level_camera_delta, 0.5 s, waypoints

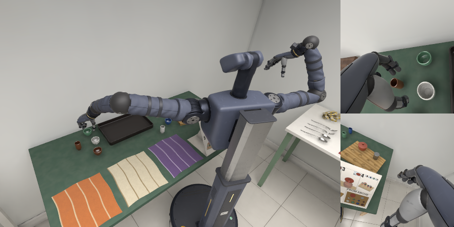R 660 438 1076, -11 99 -9, -47 3 88, 96, tips 15 -12 123, 21 106 124, 4 106 125, -13 107 122, -28 104 102. L -450 810 898, 0 100 0, 96 0 -30, 54, tips 14 -13 124, 24 -81 126, 7 -82 126, -10 -40 66, -22 -39 60. Base. Camera 1760, 4 59 80, 100 -7 0

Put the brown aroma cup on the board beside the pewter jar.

R500500499500501500500t500500500i500500500 L428544456499484500501t500500500i500500500m500500500r500500500l500500500 B500500500
